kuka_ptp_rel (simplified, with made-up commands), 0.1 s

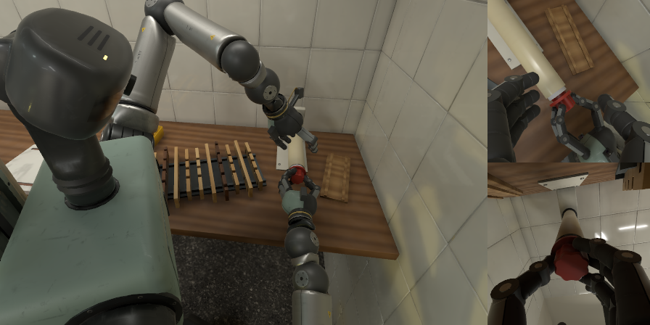R joints 32 22 -56 116 -12 -20 -43, 514 181 119, 46 89 -1, -88 46 7, 32, tips 0 -22 144, 23 14 145, 0 27 147, -23 15 145. L joints 151 39 -120 130 -73 7 -70, 516 203 230, 57 9 -82, 37 -92 15, 72, tips 0 45 145, 23 -44 147, 0 -44 146, -23 -44 147. Torso joints 625. Base. Camera 162 -315 630, 27 75 -61, 94 -34 0

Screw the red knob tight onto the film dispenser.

R: PTP_REL {A1 -1.65, A2 -1.17, A3 2.24, A4 -0.21, A5 -2.20, A6 0.07, A7 11.69}
R: GRIP(16.4)
L: GRIP(72.1)
